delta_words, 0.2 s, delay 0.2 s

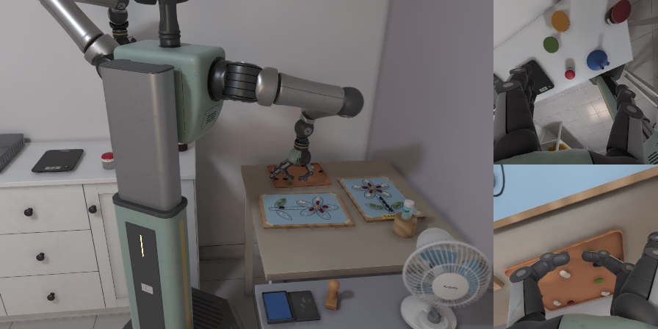R 217 801 1493, -7 100 1, -99 -7 13, 16, tips 0 -18 129, 23 103 129, 0 16 131, -23 102 129. L -509 412 1701, 0 100 0, 91 0 -42, 126, tips 0 76 145, 23 -74 147, 0 -74 147, -23 -74 147. Base. Camera 839, 1 44 90, 100 -1 0

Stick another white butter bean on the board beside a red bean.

R right 41 down 3 away 81 ccw 12 tipright 1 close 1t500500499i500500500m500500500r500500500 L right 0 tipaway 0 B500500500
